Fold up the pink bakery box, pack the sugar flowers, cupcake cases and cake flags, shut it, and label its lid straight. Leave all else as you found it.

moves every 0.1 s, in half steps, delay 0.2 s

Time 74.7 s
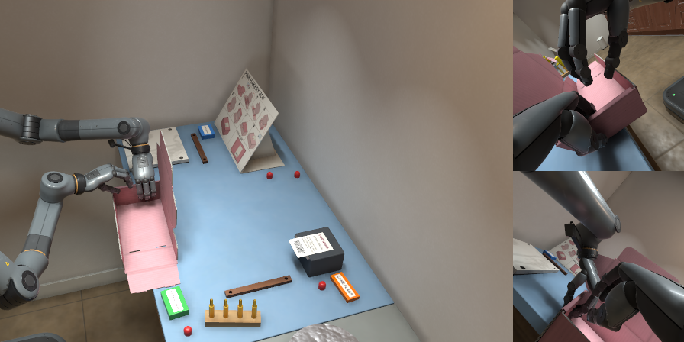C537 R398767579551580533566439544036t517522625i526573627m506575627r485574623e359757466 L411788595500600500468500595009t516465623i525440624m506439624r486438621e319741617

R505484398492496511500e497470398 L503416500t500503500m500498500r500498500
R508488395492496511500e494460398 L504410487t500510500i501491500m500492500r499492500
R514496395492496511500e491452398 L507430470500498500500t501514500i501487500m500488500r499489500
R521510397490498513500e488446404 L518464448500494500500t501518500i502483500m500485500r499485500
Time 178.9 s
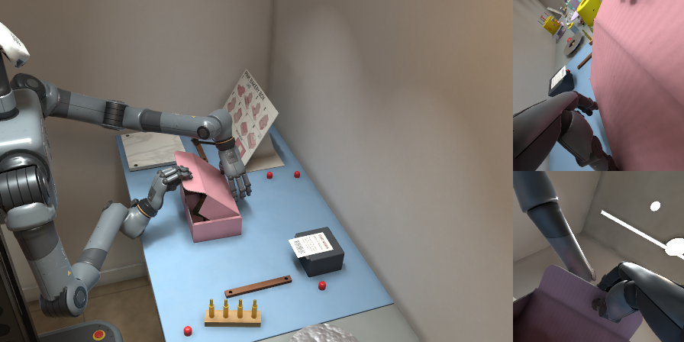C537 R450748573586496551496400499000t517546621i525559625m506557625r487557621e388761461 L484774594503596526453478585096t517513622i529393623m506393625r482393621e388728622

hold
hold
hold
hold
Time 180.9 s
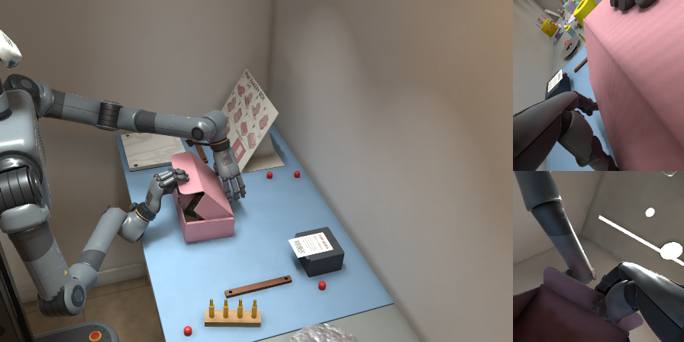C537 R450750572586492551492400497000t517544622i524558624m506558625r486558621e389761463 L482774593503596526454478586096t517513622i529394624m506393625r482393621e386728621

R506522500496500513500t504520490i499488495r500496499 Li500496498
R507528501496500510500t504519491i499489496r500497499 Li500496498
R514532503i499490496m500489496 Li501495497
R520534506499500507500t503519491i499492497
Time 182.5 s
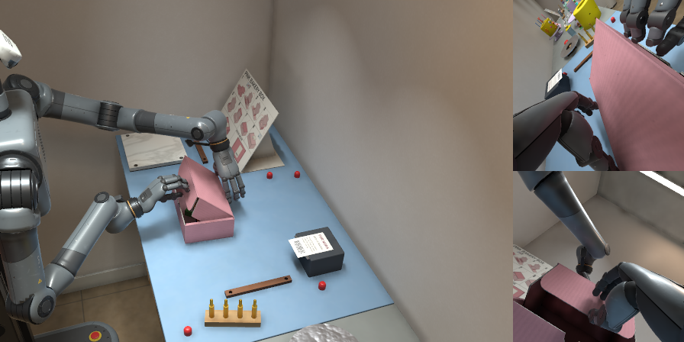C537 R448762572577543547541410514027t517526623i526570625m506569624r485571620e369763460 L481774593503596526454478586096t517513622i529392623m506393625r482393621e386728621

Rt499500501m500501501
R504508501499498504500 L499504499501500501500
R500516500496498510500 L494500494507488504500
R496526499494498514500r500502502 L491496489513476510500
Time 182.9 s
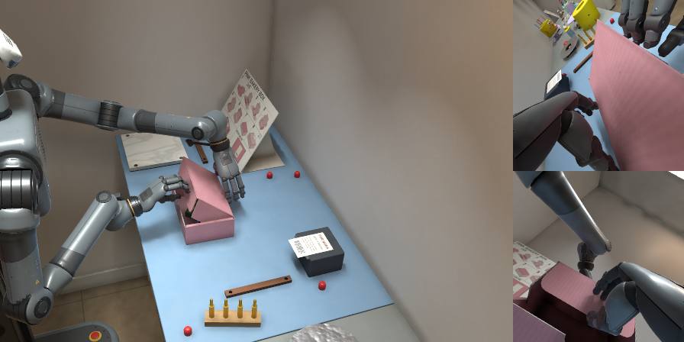C537 R447762571576545547544411514029t517524623i526570625m506569624r485571619e369763460 L481774593503596526455478587096t517513622i529392623m506393625r482393621e386728621

R497522500497498511500 L491494486517470511500
R501514501499498507500r500502502 L491496486517470511500
R500516500497500509500 L491498489511472508500i501495497
R497522497497500511500 L493498490506476506500
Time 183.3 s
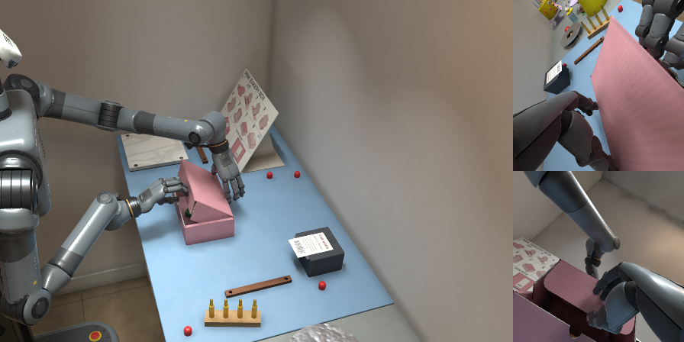C537 R446765571573550546549414516029t517524624i526570625m506569624r485572620e368763459 L480773592494594534443469576096t517513622i529393623m506393625r482393621e387727620

R499518499499498510500r500502501 L494500494
R500510500 L497500497501496501500i501495497
Li501495497
hold
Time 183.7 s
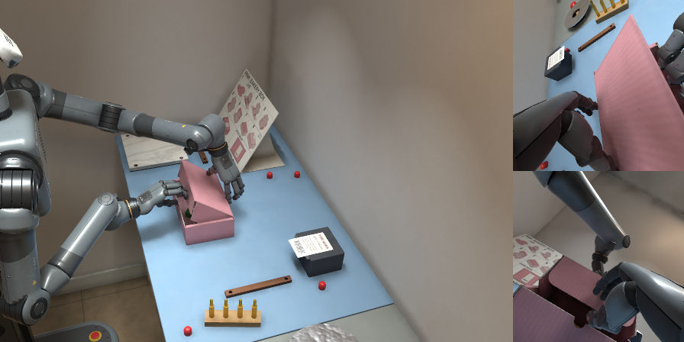C537 R445768571570555545554417517029t517524624i526570625m506569624r485572621e367763459 L478772590484591538433462564096t517513622i529393623m506393625r482393621e388727618

R500506500 L499502499499500501500
R496518499497500506500r500501501 L496504499493494499500
R493532496494500511500 L493506499490488496500
R491536497496498513500 L492508500489488492500
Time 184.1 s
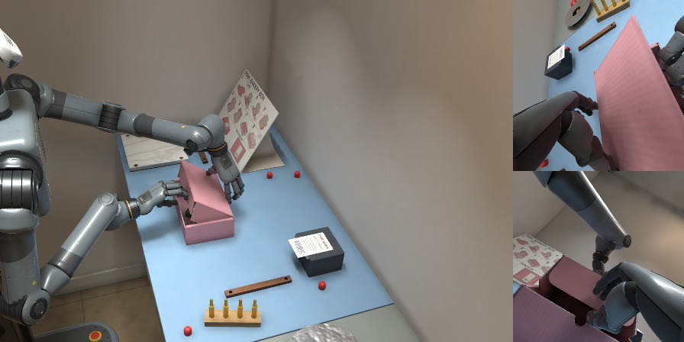C537 R445768571570555545554418518029t517524624i526570625m506569624r485573621e367763459 L478772590484591538432462562096t517513622i529392623m506393625r482393621e388727618

R494532497497498511500 L492508500487490490500
R499522499 L493508501487492490500
R499510499499500504500r500502500 L494510503490496490500
R491500492497500506500m500501501 L493512501490496490500t502500500
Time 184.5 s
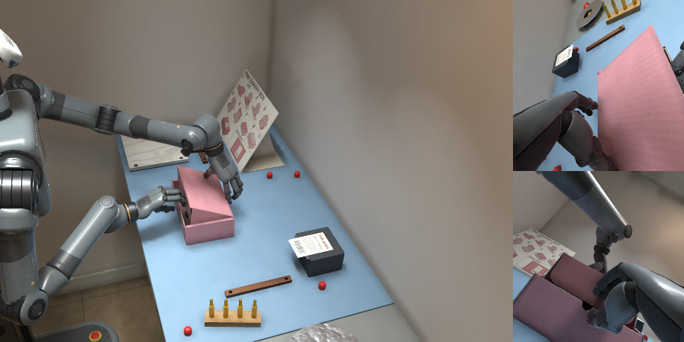C537 R443775570565562544560423520029t517524624i526570625m506569624r485571622e366762458 L476774590487595528424472559096t515513622i529392622m506393625r482393621e382732622

R484492482497500509500m500502501 L493510501487498490500t503499501
R480490475497500509500m500503501 L486498497480504492500t504498501
R480490477497498509500 L480484489473512490500t504497501
R486494486497498506500m500501500r500498500 L476474485469514489500t503497501
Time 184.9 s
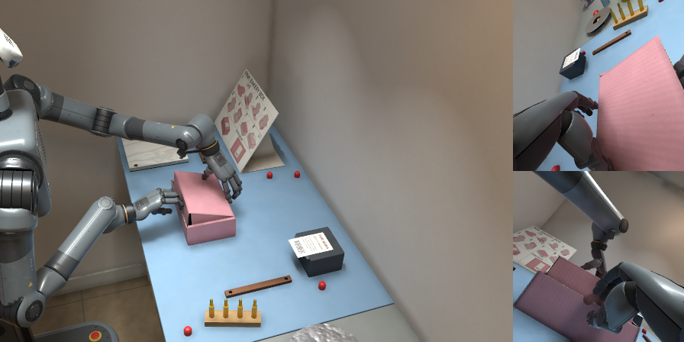C537 R441775568563565543563425520029t517524624i526570625m506569625r485571621e365761456 L476774589492597522421480558096t515515621i529391622m506393625r482393621e379735623

Rm500499500r500497499 L473472479470512487500t502497501i500500499
Rm500499500 L463482469476506487500t500499501i500502501
L456492462483500486500t499501500
Rr500499500 L456502462487498487500t499501500
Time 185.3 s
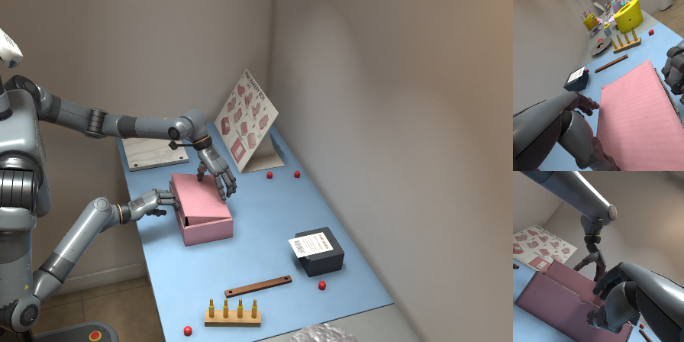C537 R438773564560568542566428522029t517524624i526570625m506570625r485572621e364760452 L471770585500600502426499567096t519512622i529392623m506393625r482393621e371739626

L462508468490496490500
Rm500501500 L474522480491498492500
L486532492493498493500
L494526497t503499501
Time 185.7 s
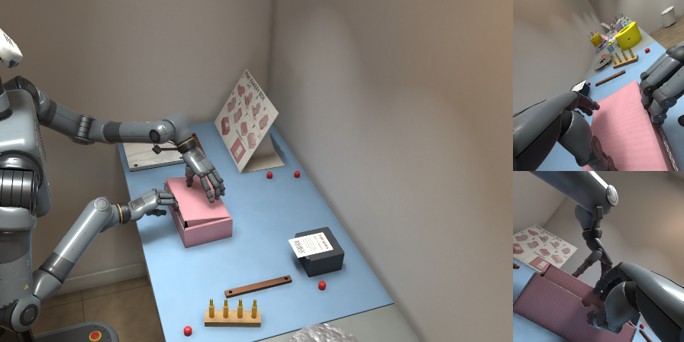C537 R438774564560568542566428522028t517524624i526570625m506568624r485570621e364760452 L462769577510599492426513566096t515514621i529393623m506393625r482393621e360746627

L500504500499498501500t502494502i500503501m500503500r500503500
L507468510503486506500t502489502i499508501m500508500r501509500
L513438521506474508500t501489502i499511501m500512500r501512500
L517436534506468511500t500488500i499512500m500512500r501511500
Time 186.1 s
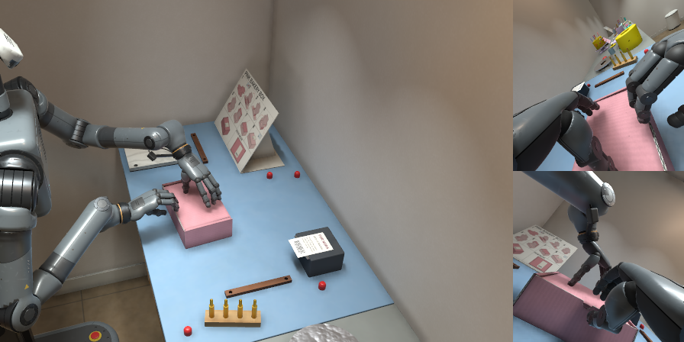C537 R438774564560568542566428522029t517524624i526570625m506569625r485570621e364760452 L461772576512599489425516564096t517511622i529395624m506395625r482395621e357748626

L517452545506466511500t499488500i499512500m500512500r501511500
L519466552504464510500t499489500i499512500m500512500r501511500
R499500501 L520472556503464508500t500498500i500501500m500503500r501507500
L520476556503466508500t500490500i500505500m500502500r501507500
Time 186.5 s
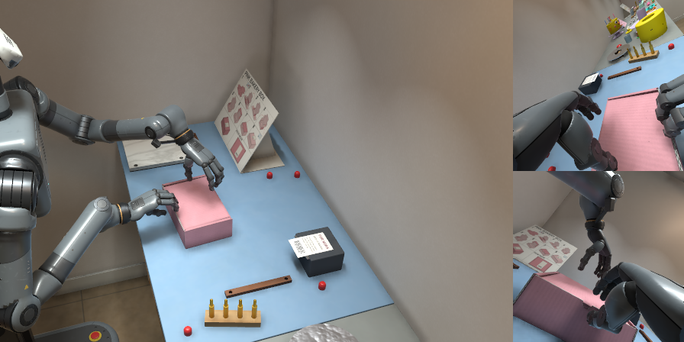C537 R438774564560568542566428522029t517524624i526570625m506569625r485570621e364760452 L464761583507600496412508548073t517497624i528409625m506408625r483407621e361745627

L519476552504468507500t500498500i500503500m500502500r500501500
L511486531504480504500t500496500i500505500m500505500r500504500
L504496510t500499500i500503500m500505500
Lt501492500i500505500m500502500
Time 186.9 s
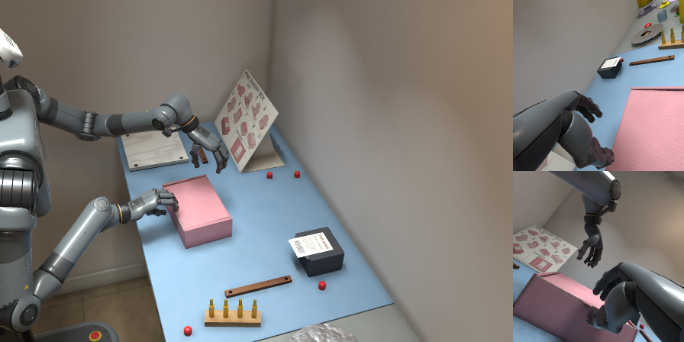C537 R438774564560568542566428522029t517524624i526570625m506569625r485570621e364760452 L468755596501600499402501521057t517489624i527417625m506414625r484416621e366741628

L499500499500500500500t501479497i499512499m500504499
Lt500497500i500502500m500502500
R503498491 Lt499502500i500501500m500502500r500503500
R511492455497498500500 Lt499502501i500503500m500504500r500505500
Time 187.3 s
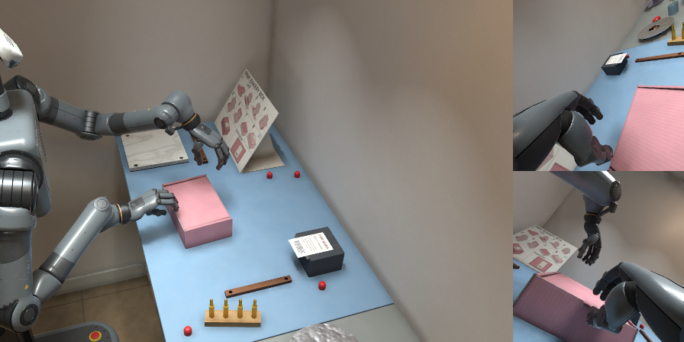C537 R438774564560568542566428522029t517524624i526570625m506569625r485570621e364760452 L469754597500600500402500520045t517481623i526422625m506418624r484419621e366741628

R521482416496496499500 Li500505500m500505500r500505500
R531478401494496497500e511444412 L500498497r500505500
R540478405494498497500 Lt500496500i500504500m500504500r501506500
R555478416493502496500 Lt500497500i500504500m500504500r501506500
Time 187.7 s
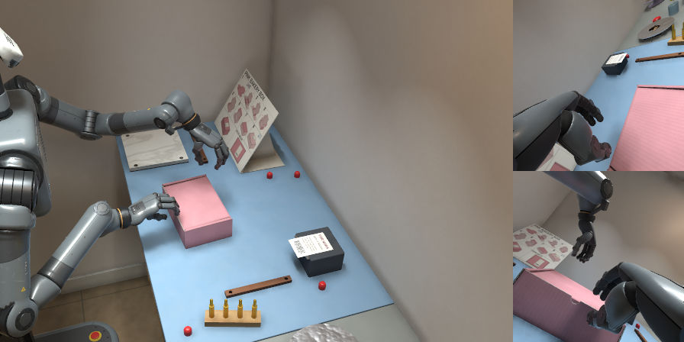C537 R440772555560568542565428524029t517524624i526570625m506569625r485570621e366755442 L468755597500600500402500520038t516479624i526427624m506423624r485423621e366741628

R569480425491506497500 Lt500496500i500504500m500505500r501506500
R579484435491508497500e538462467 Lt500496500i500504500m500504500r501506500
R586486442493510496500 Lt500496500i500504500m500504500r501506500
R592488450493512496500 Lt500496500i500504500m500504500r501506500
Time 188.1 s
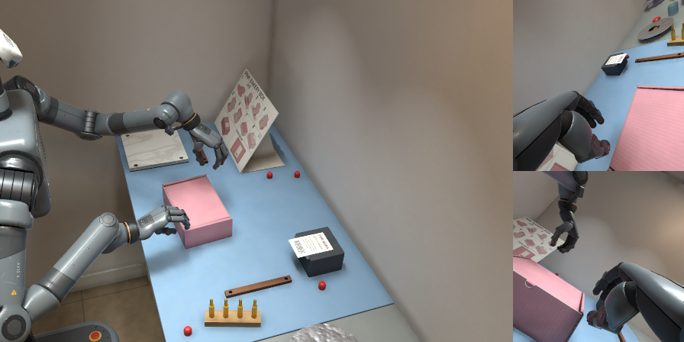C537 R451767536561569538564428528029t517524624i526570625m506569625r485570621e372742427 L468754597500600500402500520030t517476624i525431624m506428624r485430621e366741628

R596492460494512497500 Lt500496500i500504500m500504500r501506499
R602496474496514499500 Lt500496500i500504500m500504500r501506499
R605498485499514499500e557510528 Lt500496500i500504500m500504500r501506500
R605500494499514499500e557516536 Lt500495500i500504500m500504500
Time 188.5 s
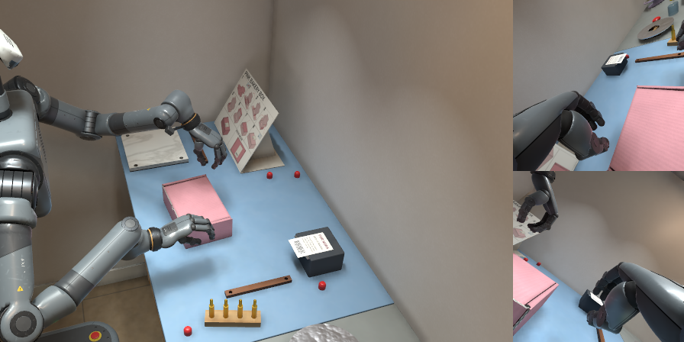C537 R471765524566569529564428527029t517524624i526570625m506569625r485570621e382737424 L468754597500600500402500520020t517471624i525436624m506433624r486437621e367742628

R603504498499514499500e560518542 Lt500495500i500504500m500504500r500505500
R603504501500514500500e558516546 Lt500495500i500505500m500504500r501506500
R605504502500514500500e560512551 Lt500495500i500505500m500505500
R605504502500514500500e560508553 Lt500495500i500505500m500505500r500504500
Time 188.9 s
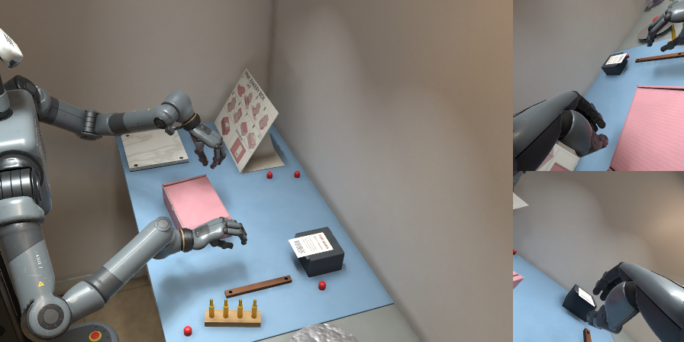C537 R495765522569569521566428521029t517524624i526570625m506569625r485570621e395740431 L468754597500600500402500520010t517466624i525441625m506437624r487443621e366741628

R595506501500512500500e553506552 Lt500495500i500505500m500505500
R558502501500508500500e533504535 Lt500496500m500505500
R518502501 Lm500505500
Lt500498499m500500499
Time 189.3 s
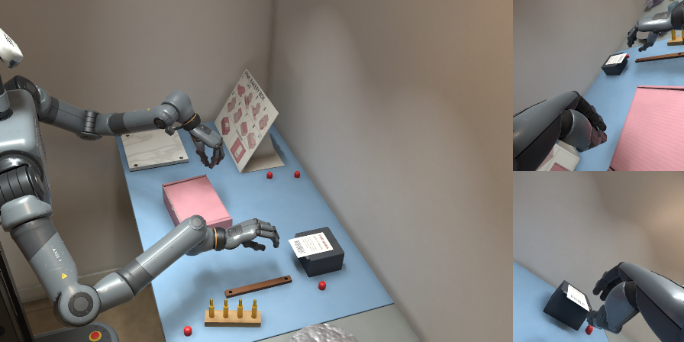C537 R518766521571569514568428514029t517524624i526570625m506569625r485570621e408741443 L469754597500600500402500520000t517460624i524446625m506443624r487448621e366741628

Lt501489497i499507498m500501499
Lt503480492i499512495m500504498
Lt504476489i499515493m500506497
R503508503501500493500 Lt502487495i499509496m500503499
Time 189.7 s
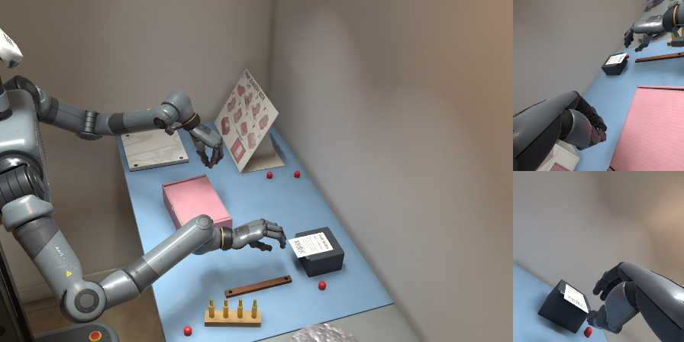C537 R520766521571569513568428513029t517524624i526570625m506569625r485570621e409742444 L468754597500600500402500520000t516457624i524448625m506446624r487449621e366741628

R509520506503500480500 Lt502495498i500505498m500501500
R513528507505500472500 Lt501500499i500502499m500499500
R514530508507500467500 Lm500499500
R516536507505500469500
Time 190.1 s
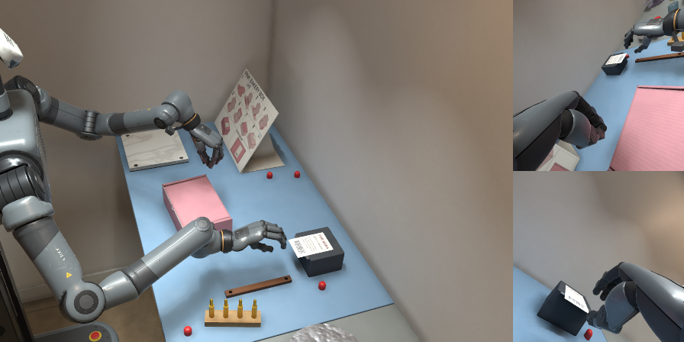C537 R522769522577562514561422512029t517524624i526570625m506570625r485570621e405749450 L468754597500600500402500520000t516456623i524447625m506447624r487449621e366741628

R520538511504502470500e491532572
R526528517506500475500e523506556 Lm500501500
R537514520504498482500
R540508517501500490500
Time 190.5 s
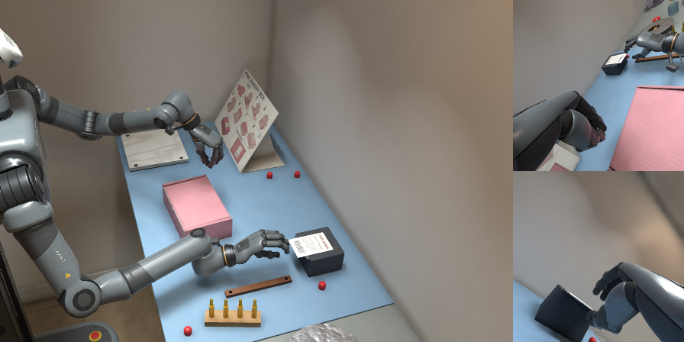C537 R526776524589543516543410508029t517524624i526570625m506570625r485570621e403756465 L468754597500600500402500520000t516457623i524447625m506446624r487449621e366741628

R534504511
R521500507
R509498503
hold
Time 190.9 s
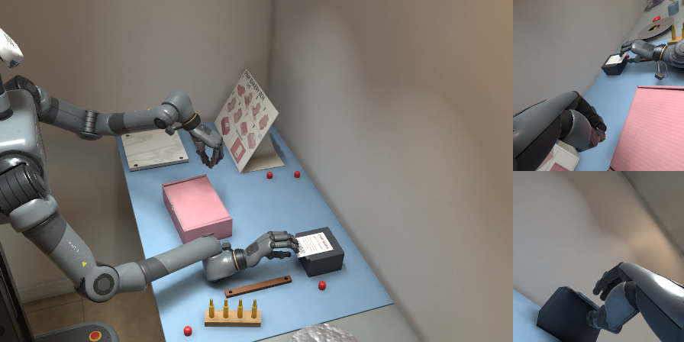C537 R533778527591537518536407507029t517524624i526570625m506570625r485570621e410754471 L469754597500600500402500520000t516458623i524447625m506447624r487449621e366741628

hold
Rt500505500i500496500m500495500r500496500
hold
Rt500505500i500495500m500495500r500496500
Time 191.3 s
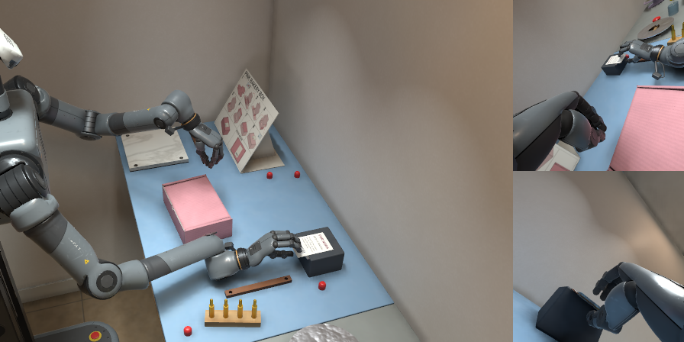C537 R535778528591537517537407507029t517524624i526570625m506569625r485570621e411753472 L468754597500600500402500520000t516458623i524447625m506447624r487449621e366741628

Rt500505500i500495500m500495500r500496500
Rt500505500i500495500m500495500r500496500
Rt500505500i500495500m500495500r500496500
Rt500505500i500495500m500495500r500496500
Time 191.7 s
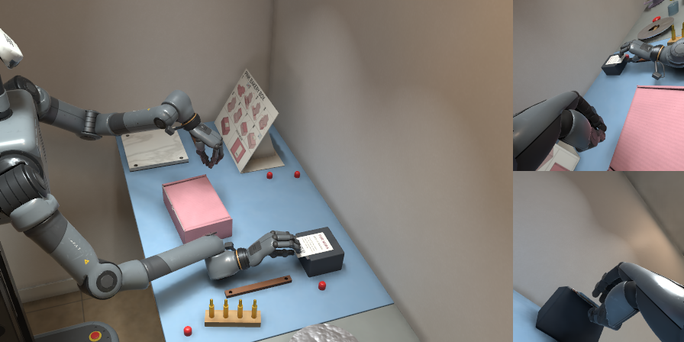C537 R535778528591537517537407507016t517531624i525564625m506563625r486564621e411753472 L468754597500600500402500520000t516458623i524447625m506447624r487449621e366741628

Rt500505500i500495500m500495500r500496500
Rt500505500i500495500m500495500r500495500
Rt500505500i500495500m500494500r500495500
Rt500505500i500495500m500495500r500495500
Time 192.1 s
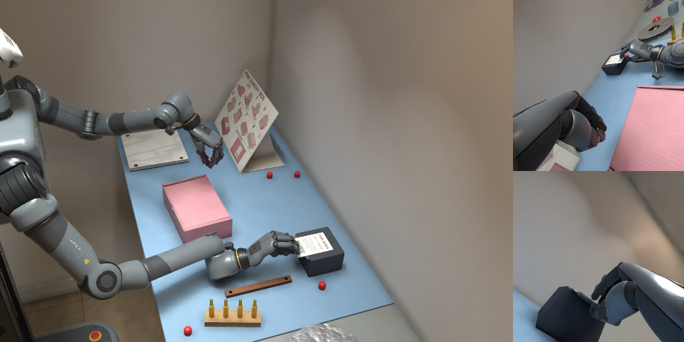C537 R535778528591537517537407507004t517536624i524558625m506557625r486559621e411753472 L468754597500600500402500520000t516458623i524447625m506447624r487449621e366741628

Rt501504498i500498499m500499499r501493500
Rt502512495i500495497m500497497
Rt502519492i499492496m500495496
Rt502520492i499491496r500497499
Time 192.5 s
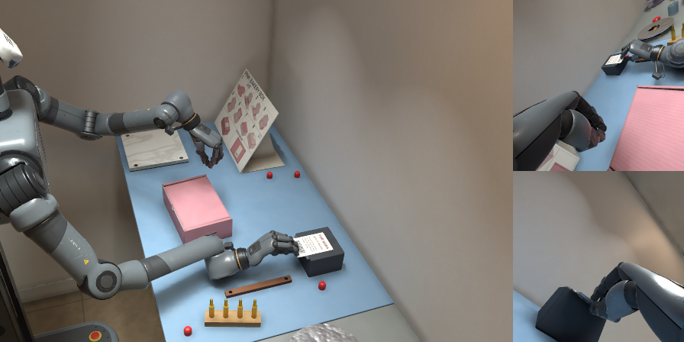C537 R535777528591537517537407507000t517539624i524554624m506555625r487552621e411753472 L468754597500600500402500520000t516458623i524447625m506447624r487449621e366741628

Rr500496498
Rt503518493
Rm500494498
hold
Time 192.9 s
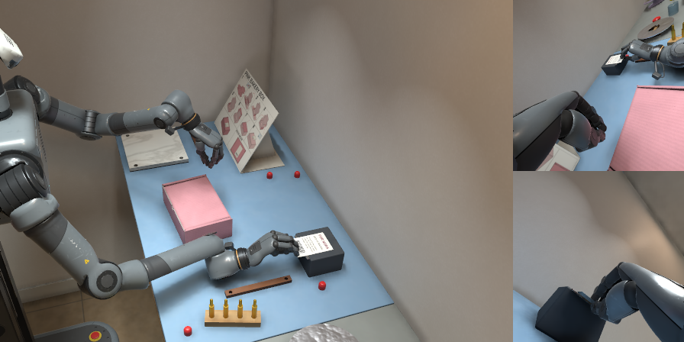C537 R535777528591537517536407507000t516541623i524554624m506554624r487552621e411753472 L468754597500600500402500520000t516458623i524447625m506447624r487449621e366741628

Li500502500
Rm500494497
hold
Li500502499
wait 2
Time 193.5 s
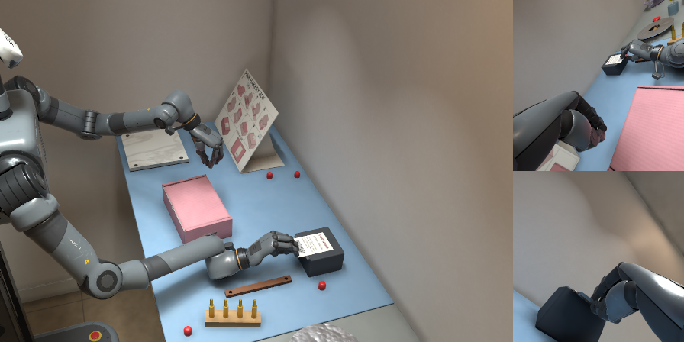C537 R535777528591537517536407507000t517540623i524554624m506554625r487552621e411753472 L468754597500600500402500520000t516458623i524447625m506447624r487449621e366741628

R496492499 L505508455500486500500
R491482497 L512516411500472500500
R490480496 L516516390500466500500
R490472493 L512516397500468500500
R490442496 L507510436501480499500
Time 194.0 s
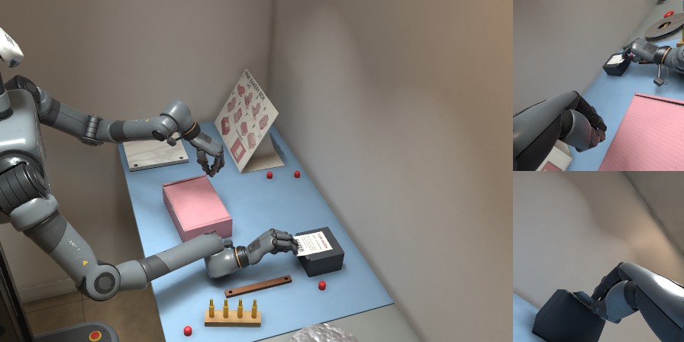C537 R533775527591537517537407507000t516542623i524554624m506554625r487549620e409754470 L471757582500600499400500503000t516458623i524447625m506447624r487449621e372744619

R483414503e473510479 L503504480501492499500
R455420514500498500500e462514473
R424444523500496500500
R407474526500496500500
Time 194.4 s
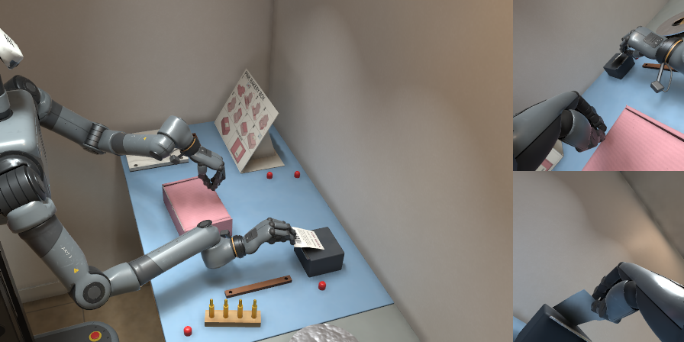C537 R530761527591537517537407507000t517542623i524554624m506554625r487548619e405756467 L472758573500600500400500494000t516458623i524447625m506447624r487449621e375745614

R404492529500496500500
R400502533500496500500
R398502535
R398500535499496499500
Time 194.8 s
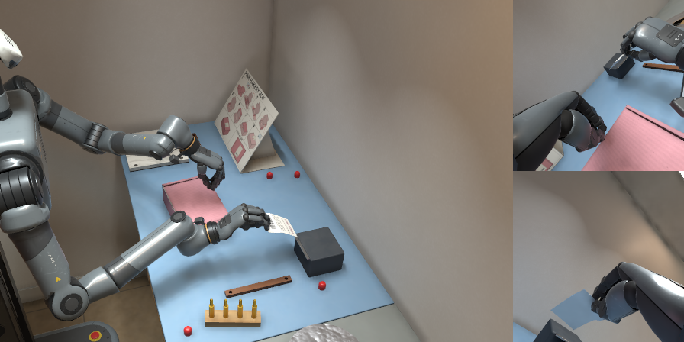C537 R507756534590538520537407508000t517542623i524554624m506554625r487548619e389760461 L472758573500600500400500494000t516458623i524447625m506447624r487449621e375745614

R400500533
R398502532501496499500
R400502533501496499500
R400502539500496500500
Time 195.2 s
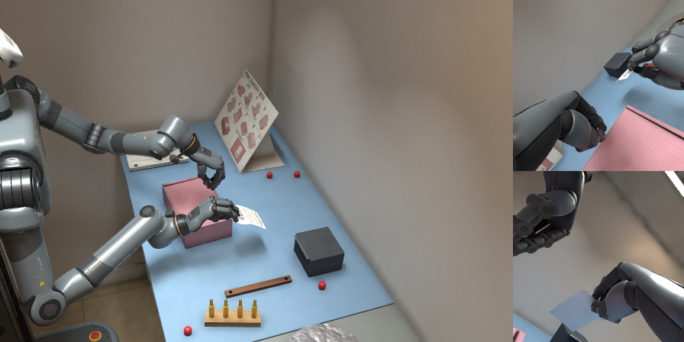C537 R488756541590538522536407509000t517542623i524554624m506554625r487548619e378762459 L471758574500600500400500494000t516458623i524447625m506447624r487449621e375745614

R404504546500496500500
R421508563t503515494
R435514580500498500500
R448516592e509514554
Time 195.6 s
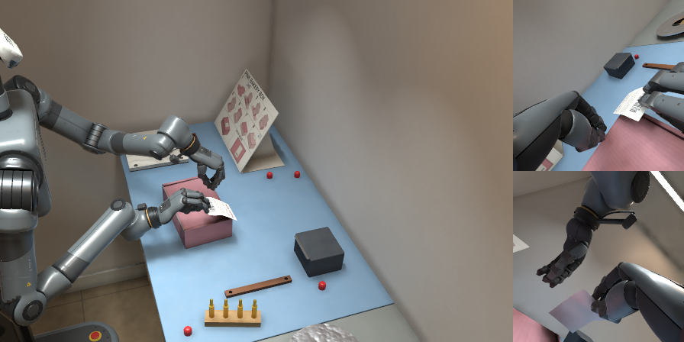C537 R464757552589537525536407510000t517542623i524554624m506554625r487548619e364763461 L471758573500600500400500494000t516458623i524447625m506447624r487449621e375745614

R457520589e536510546
R469524554e531504522
R480528511e510500499
R483530492e496500490
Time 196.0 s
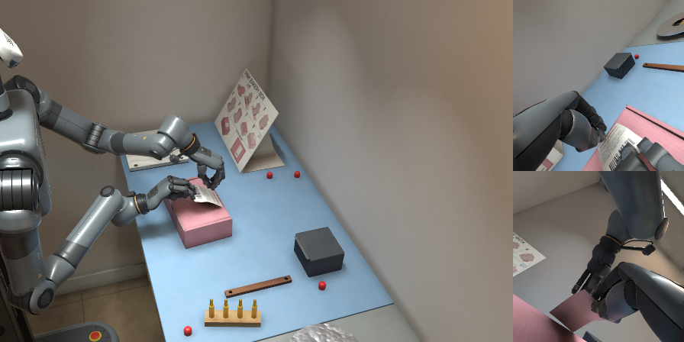C537 R455761569589537525536407510000t517542623i524554624m506554625r487548619e368765470 L472758574500600500400500494000t516458623i524447625m506447624r487449621e375745614

R486530489e483498494 L499498499
R484532493m500493496e482498496
R484528496
R490518496
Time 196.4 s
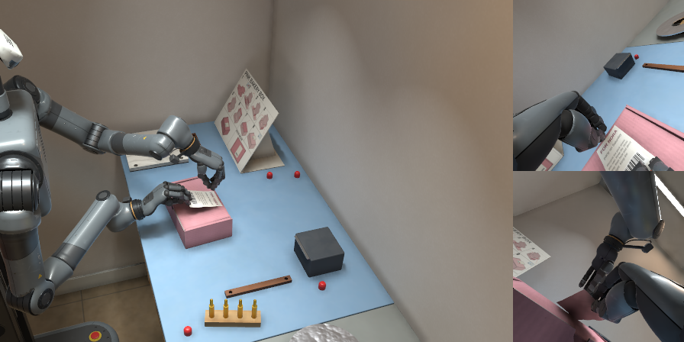C537 R452767568589537525536407510000t517542623i524554624m506554625r487548619e367765468 L471758573500600500400500494000t516458623i524447625m506447624r487449621e375745614

hold
R501500499
hold
hold
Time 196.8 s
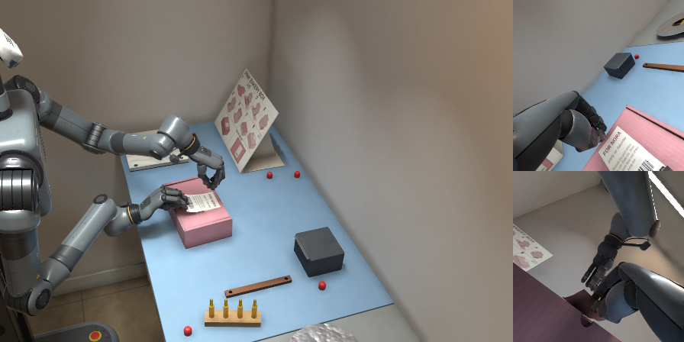C537 R450770567589537525536407510000t517542623i524554624m506554624r487548619e365765468 L471758574500600500400500494000t516458623i524447625m506447624r487449621e374745614

hold
R506486503
R513470504
R514464506
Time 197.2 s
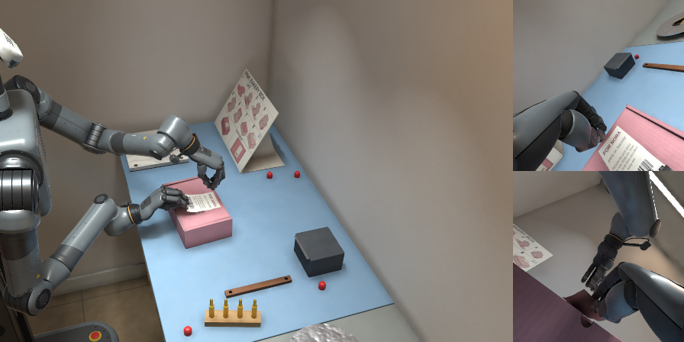C537 R451770567589538525536407510000t517542623i524554624m506553624r487548619e365765468 L471758574500600500400500494000t516458623i524447625m506447624r487449621e375745614

R514468506
R511480497500496500500
R506494489500492500500
R496510487500492500500
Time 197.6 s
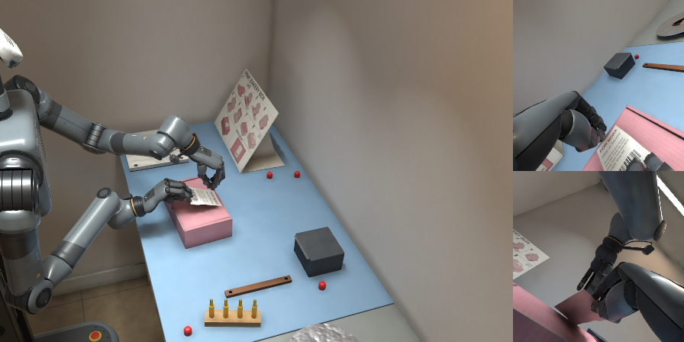C537 R454763568589537526536407510000t517542623i524554624m506554624r487548619e365765469 L471758574500600500400500494000t516458623i524447625m506447624r487449621e375745614

R489520489
R484522493
R486522494
R486524494
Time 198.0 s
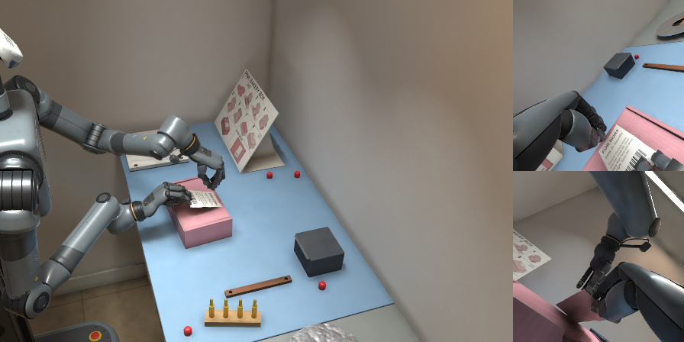C537 R452765566588538529536407512000t517542623i524554624m506554624r487548619e366764465 L471758573500600500400500494000t516458623i524447625m506447624r487449621e374745614

R489522494 Li500503499
R493514496
hold
hold
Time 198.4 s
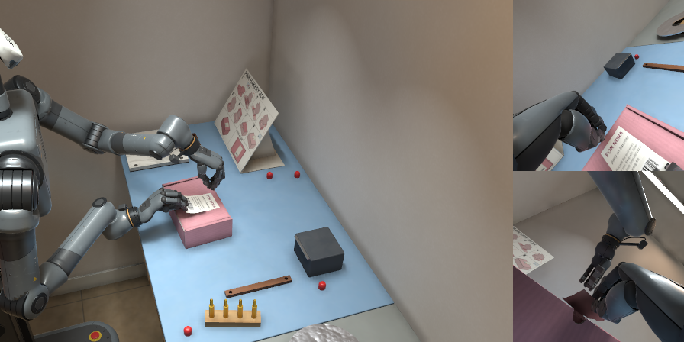C537 R450770565588538529536407512000t517542623i524554624m506554624r487548619e365764464 L471758574500600500400500494000t516458623i524447625m506447624r487449621e375745614

hold
R506484503
R511470506 Li500502499
R513466507
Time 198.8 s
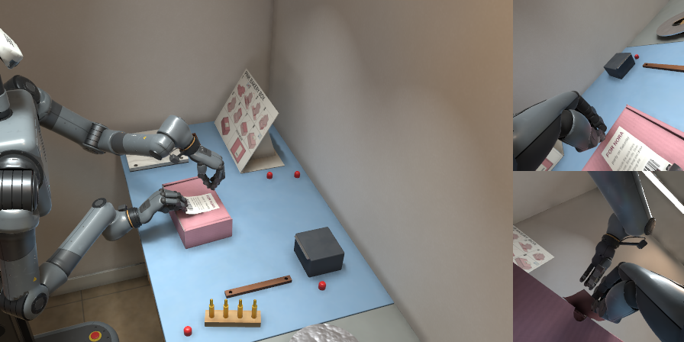C537 R450770565588538529536407512000t517542623i524554624m506553624r487548619e365764464 L471758574500600500400500494000t516458623i524447625m506447624r487449621e375745614

R514468508e509502508
R511480511500506500500
R507494516500510500500
R496508510
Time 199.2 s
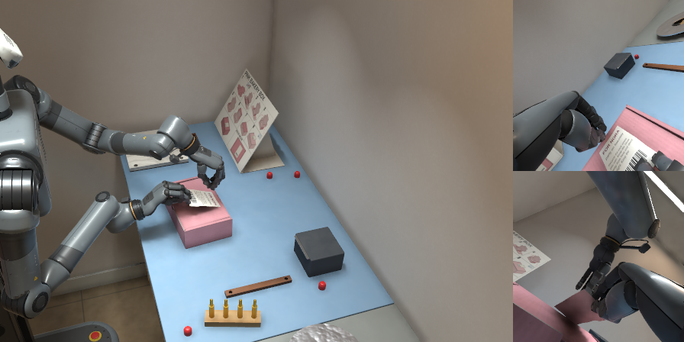C537 R453763566588537529536407512000t517542623i524554624m506554624r487548619e365764465 L471758574500600500400500494000t516458623i524447625m506447624r487449621e375745614

R489518500
R486522492
R486522492
R486524494
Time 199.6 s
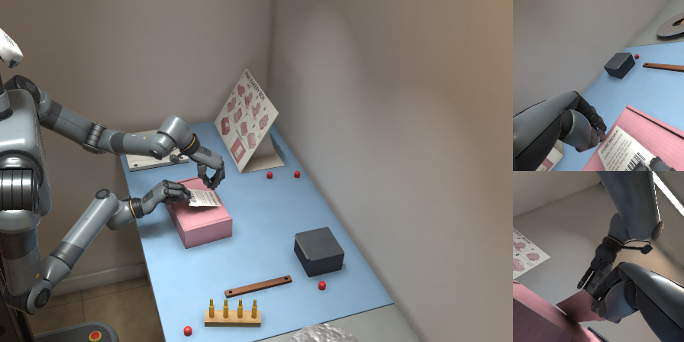C537 R452765568589538525536407510000t517542623i524554624m506554624r487548619e365765469 L471758574500600500400500494000t516458622i524447625m506447624r487449621e374745614

R487522496
R491512497
R497504497
hold
